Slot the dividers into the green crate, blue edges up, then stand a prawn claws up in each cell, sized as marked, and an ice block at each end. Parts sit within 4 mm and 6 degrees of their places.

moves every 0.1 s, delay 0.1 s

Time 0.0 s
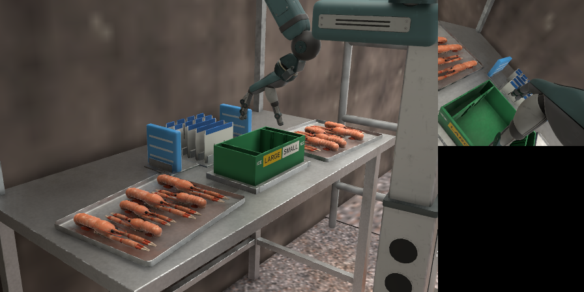C518 R530587572500600500416500554096t515488623i521606624m504606625e520457582

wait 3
Re501500499
R500501500
hold
hold
R491500506
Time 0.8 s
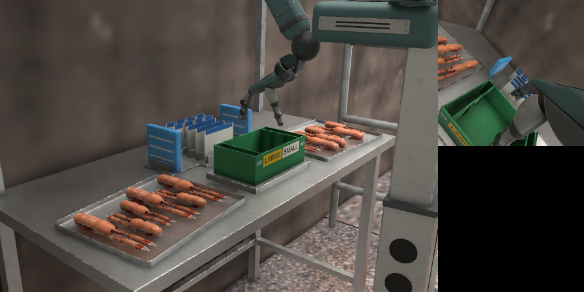C518 R530587572500600500416500554096t515488623i521606624m504606625e521457582

R482500511
R479500512
R482499510500499500500
R489499506
hold
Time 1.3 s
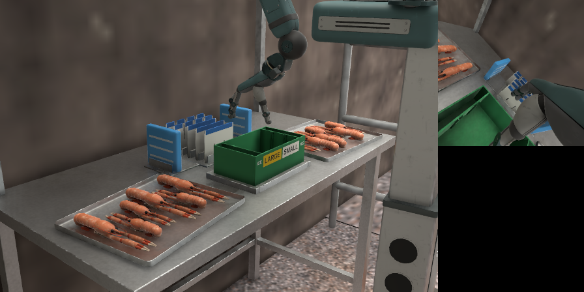C518 R521587576500600500416500554096t515488623i521606624m504606625e522451581

hold
hold
R500500500 B497500504
B489500516
B478499533
R502499498 B468499550
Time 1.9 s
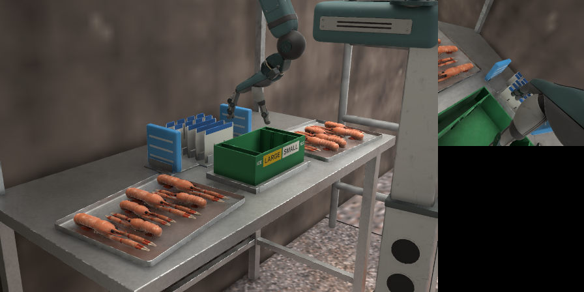C518 R521588573500600499414500551096t515488623i521606624m504606625e523451574

R502498497 B460498560
B456497567
B455497568
B458498562
B464498552
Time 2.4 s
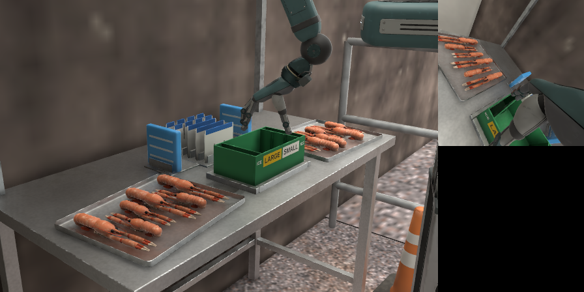C518 R534587542500600500404500530096t515488623i521606624m504606625e535451544

B473499541
B484499524
R498501501 B495500510
R498501502 B501500511
B504500525
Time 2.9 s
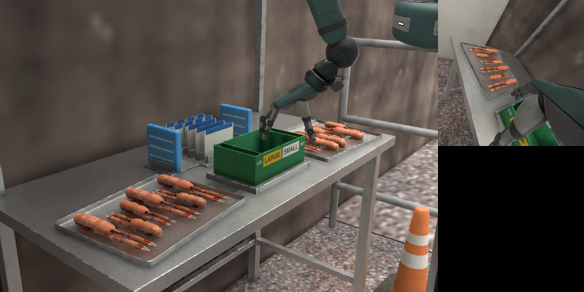C518 R542587530500600500402500519096t515488623i521606624m504606625e541451534

R500500499 B505500542
B506500555
R500500499 B506500565
B507500571
R500500500 B508500573
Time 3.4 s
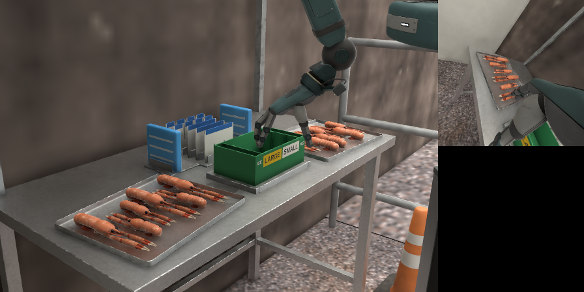C518 R538587513500600500400500501096t515488623i521606624m504606625e536451514

B508500571
B507500566
B506500558
B505500546
B504500532
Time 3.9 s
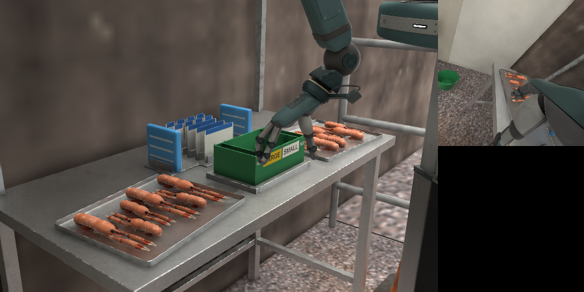C518 R538587490500600500403500476096t515488623i521606624m504606625e535451492

B502500516
R499500501
hold
hold
hold
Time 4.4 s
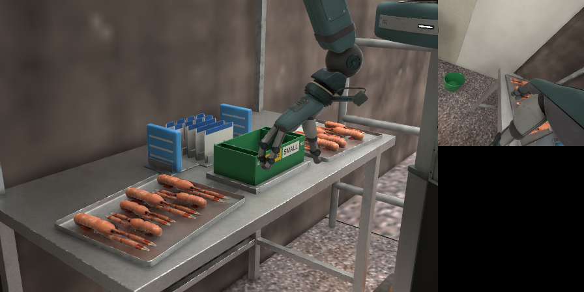C518 R538587486500600500404500472096t515488623i521606624m504606625e536451489

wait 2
Ri501500500
Ri502500500m501500500
Ri502500500m502500500
Rm502500500
hold
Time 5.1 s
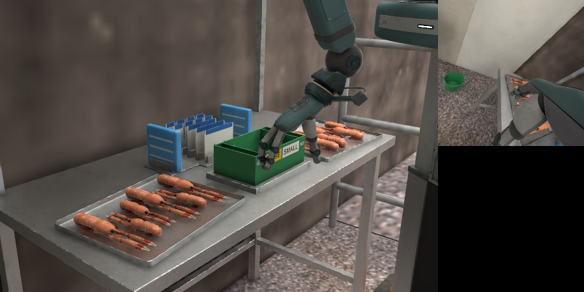C518 R538587486500600500404500472096t515488623i523606624m506606625e536451490

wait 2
R498499500t500501500i501499500m500499500
R489495499t500511501i500485501m500488500
R478492499500502500500t500513501i500485501
R465492504500504500500t500514501i500487500m500488500
R456495511500507500500t500513500i500489500m500488500
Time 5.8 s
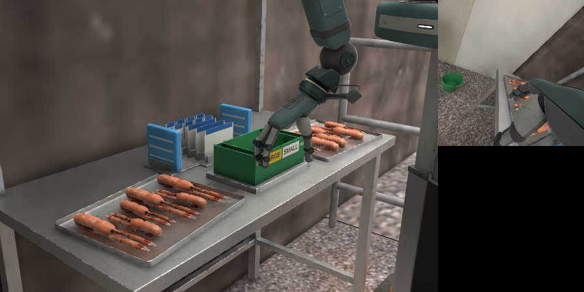C518 R531585486500600500403500474079t515499624i523591625m506596625e537446493

R453498519500509500500t500513500i500488500m500488500
R454501526500510500500t500512500i500488500m500488500
R456503531500510500500t500511500i500488500m500488500
R459504535500510500500t500510500i500488500m500488500
R462505539500510501500t500509500i500488500m500488500
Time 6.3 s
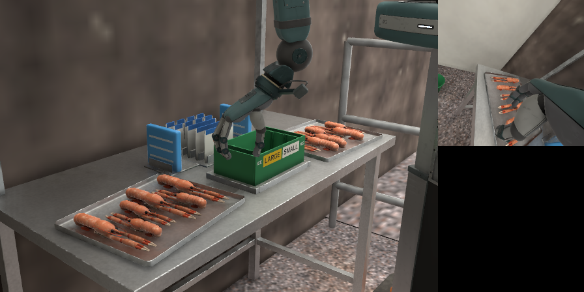C518 R507585498501600500400501491043t515517625i524573625m506577625e536444506

R465505542500510501500t500509500i500495500m500488500
R468504544500510500500t500509500i500496500m500495500
R470503546500510500500t500504500i500498500m500496500
R473503547500510501500i500499500m500499500
R475502549500510501500t500506498i500496499m500495498
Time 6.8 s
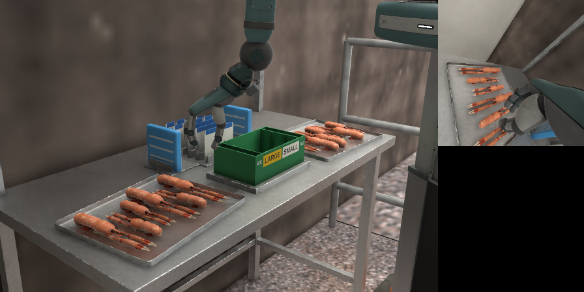C518 R489588520501600499401501511021t515528625i524564626m506565626e534449521

R478500550501509500500t500501500i500499500m500499500
R481499551501509500500t500507498i500496499m500497499
R483499552500510500500t501512497i499494498m500495498
R485498553500510500500t500499500i500501500m500501500
R488498553501509500500t500495502
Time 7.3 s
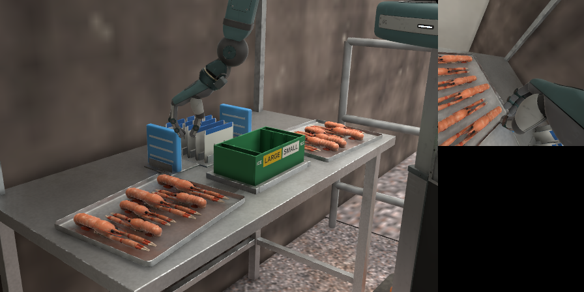C518 R478588547501600499404501529006t516538622i523558624m506559624e536453536

R491497554501509501500
R494496554501509501500
R496496554500509500500
R498495555500509500500
R501495555501509500500
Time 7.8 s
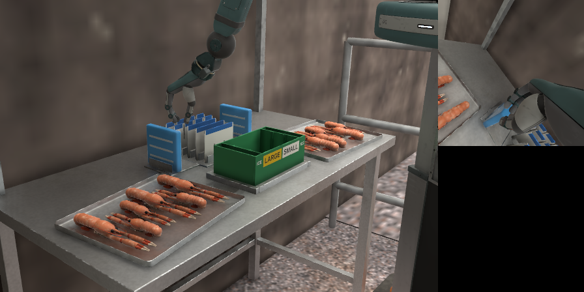C518 R473586575500600499410501544017t515531625i524563625m506563625e540456549

R504495554501508500500
R506496554500508500500
R508497554500509500500
R510499553500508501500
R512503550501508501500
